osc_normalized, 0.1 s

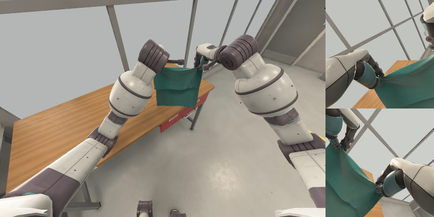R 736 -197 1202, 48 -1 -88, 84 29 46, 0, tips 21 46 154, 30 65 156, 7 65 155. L 735 17 1201, 48 -1 -88, -87 -9 -48, 0, tips 18 -45 154, 30 -64 155, 7 -65 155. Base. Head 0 49. Camera 157 0 1500, 66 0 -75, 0 -100 0

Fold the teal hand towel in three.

[0.000, 0.000, 0.000, 0.000, 0.000, 0.000, 1.00, 0.000, 0.000, 0.000, 0.000, 0.000, 0.000, 0.000, 0.000, 0.000, 0.001, 0.003, 0.000, 0.000, 0.000, 0.000, 1.00, 0.000, 0.000, 0.000, 0.000, 0.000, 0.000, 0.000, 0.000, 0.000, -0.007, -0.087, 0.029, 0.000, 0.000]
